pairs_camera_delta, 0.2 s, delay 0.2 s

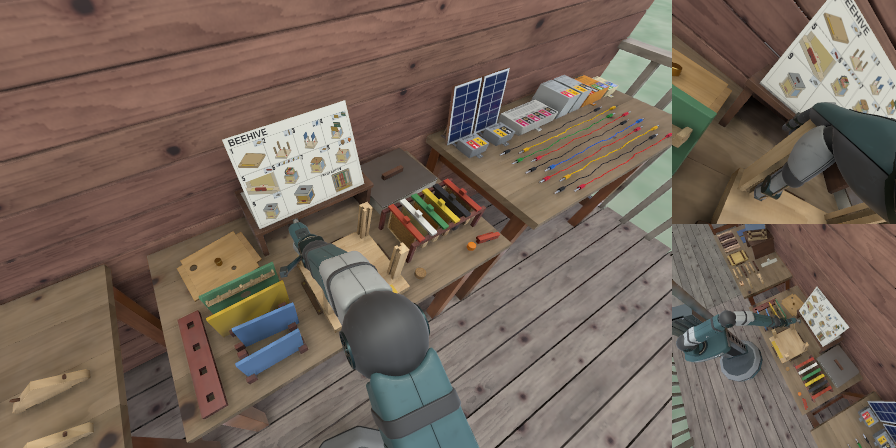R -114 65 901, -9 40 91, -35 -87 35, 90, tips 15 -6 124, 21 99 126, 4 99 125. Base. Head 70 53. Camera 874, 0 -61 -79

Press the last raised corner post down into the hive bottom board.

position x=+0 y=+20 z=+24 rotation rx=-0.4 ry=+0.3 rz=-0.1 grip=-1 thumb thumb_x=+0 thumb_y=+0 thumb_z=+0 index index_x=+0 index_y=+0 index_z=+0 middle middle_x=+0 middle_y=+0 middle_z=+0 | base forward=+0 left=+0 turn_left=+0.0
